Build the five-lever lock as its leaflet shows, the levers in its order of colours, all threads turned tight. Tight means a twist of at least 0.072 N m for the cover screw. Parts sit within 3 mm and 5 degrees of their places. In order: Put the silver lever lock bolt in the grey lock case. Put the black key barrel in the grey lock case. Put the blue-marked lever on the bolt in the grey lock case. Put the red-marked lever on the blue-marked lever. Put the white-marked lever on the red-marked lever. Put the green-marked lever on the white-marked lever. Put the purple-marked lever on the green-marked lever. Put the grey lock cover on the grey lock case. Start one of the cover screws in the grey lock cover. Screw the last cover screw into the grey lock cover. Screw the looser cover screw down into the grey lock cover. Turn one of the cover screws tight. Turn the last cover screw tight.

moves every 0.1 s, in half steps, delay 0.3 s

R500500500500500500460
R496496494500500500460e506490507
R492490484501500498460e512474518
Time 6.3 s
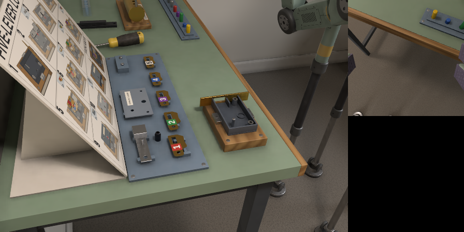C540 R552584500444570456438500578120e607628546

R482488464499506491460e518442534
R469492439500514480460e519400547
R457500417500526468460e484362548
R448506400503534458460e429336529
R444510390503540456460e390336504
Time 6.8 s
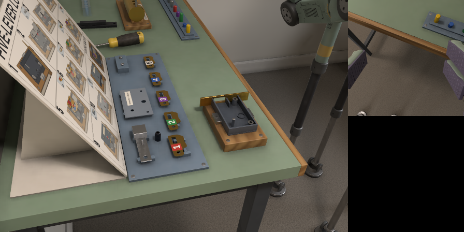C540 R548582493447574458442504581088e610615553

R441510387505544457461
R442510389501546466500
R442510389495546476500e391400439
R441514387488548482500e404424434
R441514387486548488500e413438429
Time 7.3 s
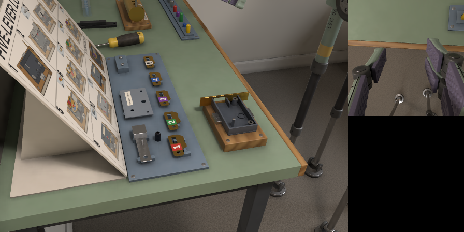C540 R534585465468592477479517596042e583575551

R440514384484548491500e414452421
R440514384483546493500
R440516384482546492500e419486410
R440516388482546490500
R440516388484548491500
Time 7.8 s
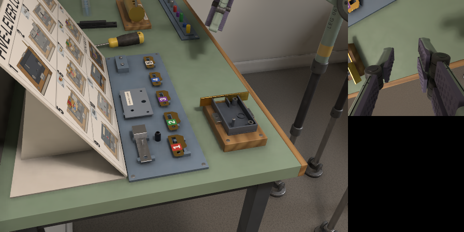C540 R518589435471593479523528593031e559559531

R443516387484548491500
R442518385484546491500e449490394
R441522387484546491500e457496395
R442522389483546493500e462504393
R443522387483548493500e468510389
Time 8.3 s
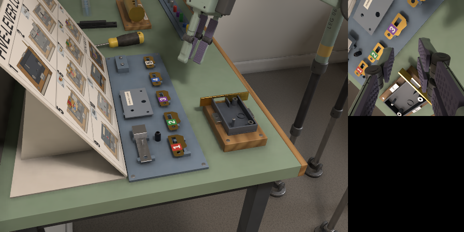C540 R503593406471593479562535570031e542557504

R445522393484546491500e476510390
R452524406484544491500
R465522429485536494500
R476518453491526496500
R488510476494514500500
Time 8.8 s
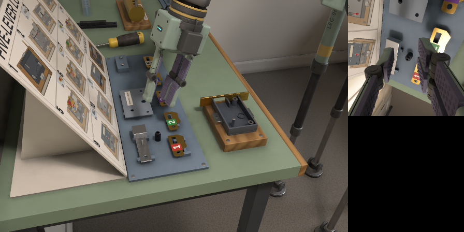C540 R488599379471593479587535534031e534558476

hold
R499502497
R500500500500500500500
hold
R496506498506500490500
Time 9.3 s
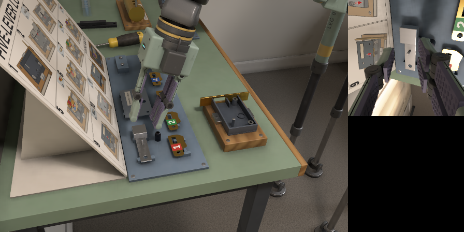C540 R485602372470593478591535521031e533561469

R489514495517502475500
R485522494525502465500
R488524493526500463500
R492522494520500472500
R497522497514500482500
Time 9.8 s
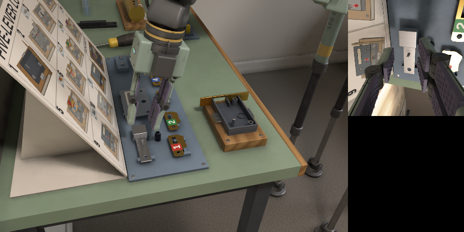C540 R483605372485598489596517523031e534562457

R498518499508500492500
R497510501
R497506501502502501469
hold
R500500500500500500500
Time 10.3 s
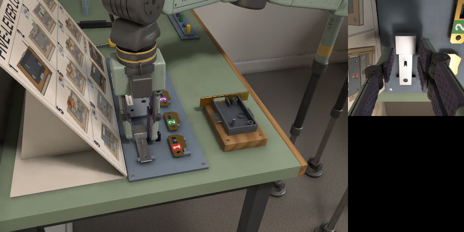C540 R482609371500600500597500525031e538565440

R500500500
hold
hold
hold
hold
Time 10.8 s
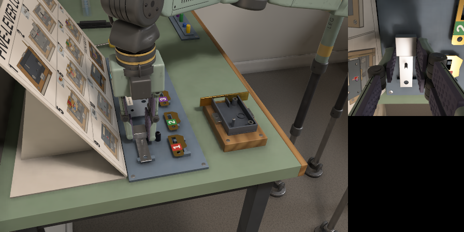C540 R482610371500600500597500524025e538565440

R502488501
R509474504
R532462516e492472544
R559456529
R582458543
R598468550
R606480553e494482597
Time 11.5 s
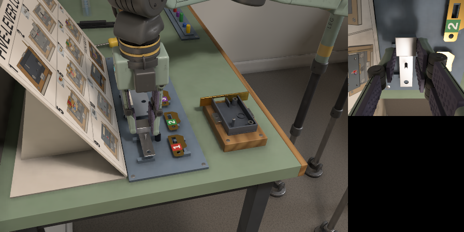C540 R486604373499600500597500524026e536560449

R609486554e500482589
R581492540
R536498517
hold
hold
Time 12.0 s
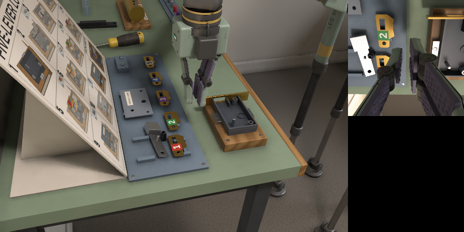C540 R512598386499600500597501524001e535556472

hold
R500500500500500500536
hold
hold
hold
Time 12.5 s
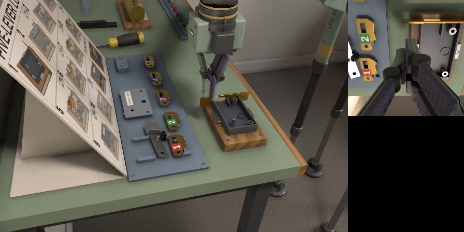C540 R514598387500600500597500524000e535556473

hold
hold
hold
hold
hold
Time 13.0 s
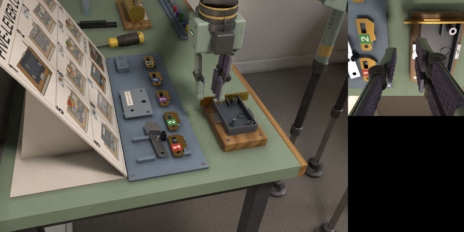C540 R514598387500600500597500524033e535556473

hold
R498500499
R493500497500502500497
R487502495499508502500
R482504490498518506500
R475504487495546513500
R470504488490574518500e505482504
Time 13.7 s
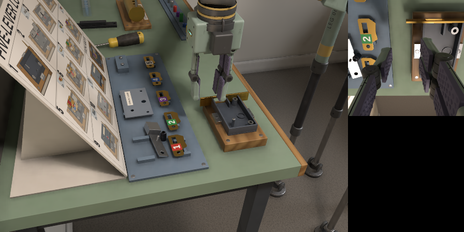C540 R513598386499600500598501522033e535557472

R469504487484598524500e508476512
R469504487477608523500e508478512
R471506486473612519500e506484507
R470506488469612511500e504490502
R470506488468612504500e500496494
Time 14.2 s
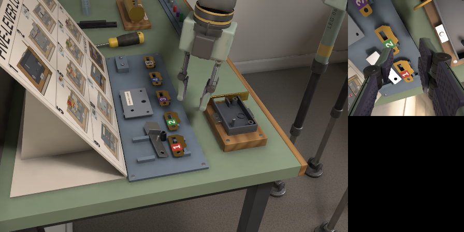C540 R506599383481598495587514453033e536553473

R471508486468612498500e499502487
R471508486468612493500e499504482
R473510487468610493500e499504482
R474510489468610493500e498506484
R477512488468610493500e498506484
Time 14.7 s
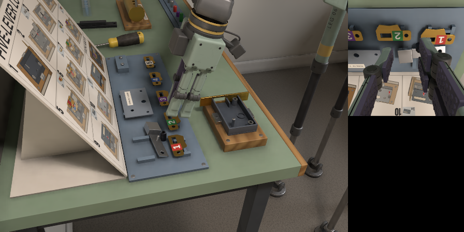C540 R498601379473596494503494400033e536552470

R479514489468608493500e497508486
R482514490472598495500e498506488
R490512494478576495500e499506493
R496508498486548498500e498504499
R499504502494524500500e499502502
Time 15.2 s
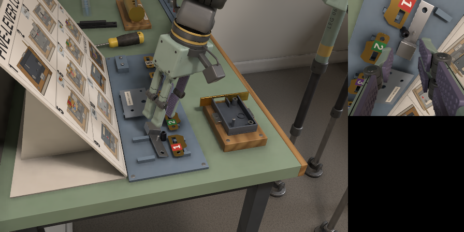C540 R492604376473596494420474446033e536553466

hold
hold
R496508498497496501500
R494516500493494501500
R493522501
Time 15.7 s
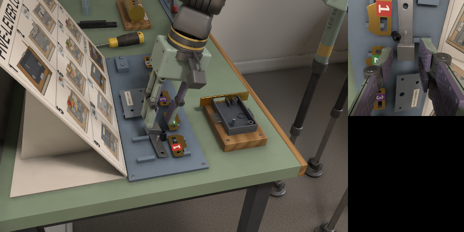C540 R491605376472596494409472468033e535554466

R494520500
R496516498
R496512498
R498508499
R498504499
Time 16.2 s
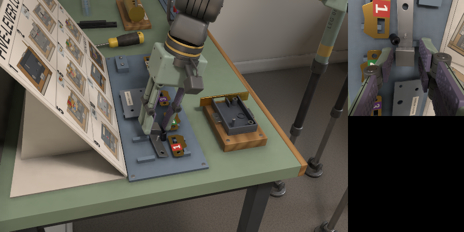C540 R490610376472596490410470467033e534557468

hold
R500500500500500500467
hold
hold
hold
hold
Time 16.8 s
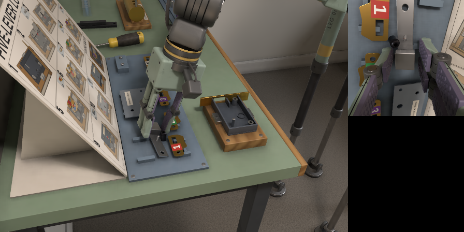C540 R489611376472596490411470467031e534558468

hold
hold
hold
R500488500
R502476501
R515456506e508472506
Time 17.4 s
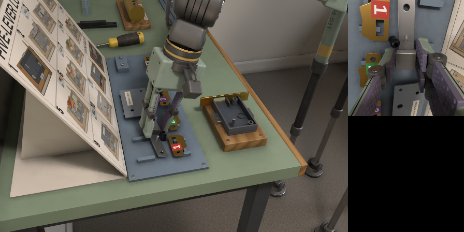C540 R489611376472596490410470467025e534558468

R531446515501500498500e511464515
R558450528504504491500e512466524
R581464538505506483500e510474532
R594478544506508474500e508482534
R598486545509508469500e505492530
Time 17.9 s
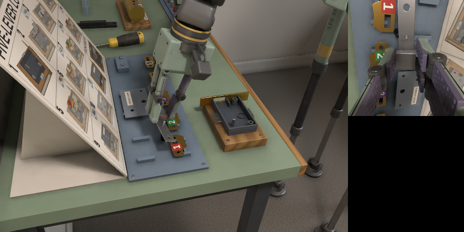C540 R496601379474596491410473467025e536551471

R591496542510510470500e503496523
R578504537508510475500
R555510525505506483500
R529512514504504491500
R513510505
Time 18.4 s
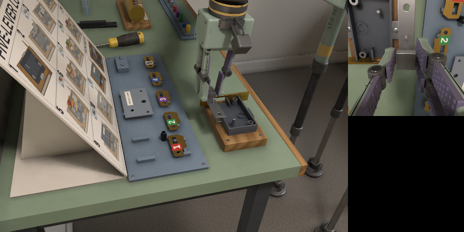C540 R520598390496600498404496474025e538549479

hold
hold
hold
R502506501
R502512501
R502516501
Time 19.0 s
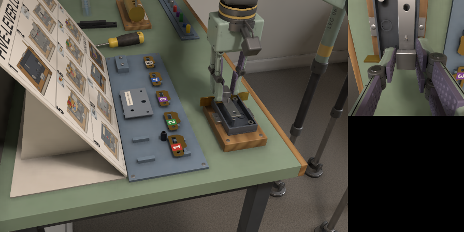C540 R523599392500600500403500475025e537550480

R502518501
R500518500
R499514502
R500512500
R500508500
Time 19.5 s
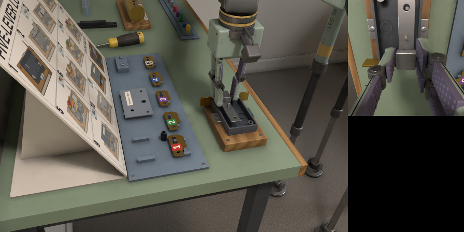C540 R524603392500600500403500475025e537552481

R500504500
R500502500
hold
hold
R500500500
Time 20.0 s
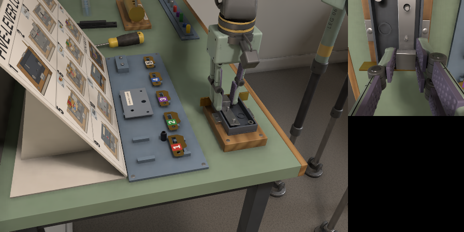C540 R524606392500600500403500475025e536553481

hold
R500500500500500500510
R500500500500500500506
hold
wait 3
R494490498500500500487
